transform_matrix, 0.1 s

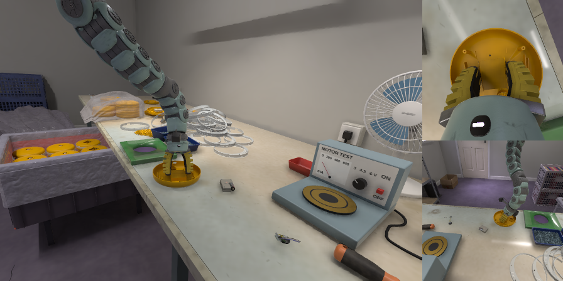R 405 -191 25, -37 -18 -91, -43 90 0, 45. Camera -183 -376 335, 94 13 -31, 16 -98 8
matrix: -0.823 -0.429 -0.373 0.405 -0.391 0.904 -0.175 -0.191 0.412 0.002 -0.911 0.025; gripper: 0.045

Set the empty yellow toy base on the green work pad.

matrix: -0.823 -0.428 -0.373 0.405 -0.391 0.904 -0.175 -0.191 0.412 0.002 -0.911 0.026; gripper: 0.042
